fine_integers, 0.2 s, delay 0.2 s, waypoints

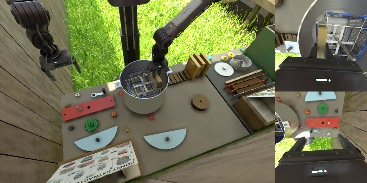R 487 -367 429, 0 0 -100, 23 -97 0, 110. L 422 108 245, 0 0 -100, 16 -99 0, 23. Base. Camera 957 -88 945, -52 7 -85, 16 99 -1
48684,-36689,42946,31201,3614,-37,11000,42183,10768,24523,-31295,-2544,-23,2340,0,0,0

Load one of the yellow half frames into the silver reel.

48686,-36721,43057,31264,3599,10,11000,42146,10836,22770,-31338,-2420,-49,0,-29,-17,4
